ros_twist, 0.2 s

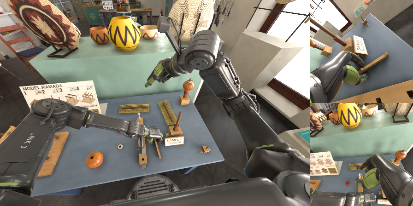R 444 -35 1171, 3 69 -73, 95 -24 -19, 19, tips 15 23 124, 15 71 125, 6 43 74, -10 40 66, -22 39 60. L 356 -48 777, 1 0 -100, -13 99 0, 23, tips 16 -28 125, 23 -66 125, 7 -66 125, -10 -40 66, -22 -39 60. Base. Head -8 48. Camera 102 -12 1420, 66 -9 -74, -14 -99 0

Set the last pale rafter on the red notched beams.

right_twist: {linear: {x: 0.000, y: 0.000, z: 0.000}, angular: {x: 0.00, y: 0.00, z: 0.00}}
right_gripper: {position: 0.019}
right_thumb: {thumb_x: 0.000, thumb_y: 0.000, thumb_z: 0.000}
right_index: {index_x: 0.000, index_y: 0.000, index_z: 0.000}
right_middle: {middle_x: 0.000, middle_y: 0.000, middle_z: 0.000}
right_ring: {ring_x: 0.000, ring_y: 0.000, ring_z: 0.000}
right_little: {little_x: 0.000, little_y: 0.000, little_z: 0.000}
left_twist: {linear: {x: 0.000, y: 0.000, z: 0.000}, angular: {x: 0.00, y: 0.00, z: 0.00}}
left_gripper: {position: 0.015}
left_thumb: {thumb_x: -0.005, thumb_y: -0.025, thumb_z: 0.000}
left_index: {index_x: 0.000, index_y: 0.020, index_z: 0.000}
left_middle: {middle_x: 0.000, middle_y: 0.025, middle_z: 0.000}
left_ring: {ring_x: 0.000, ring_y: 0.000, ring_z: 0.000}
left_little: {little_x: 0.000, little_y: 0.000, little_z: 0.000}
cmd_vel: {linear: {x: 0.000, y: 0.000}, angular: {z: 0.00}}
head: {pan: 0.00, tilt: 0.00}
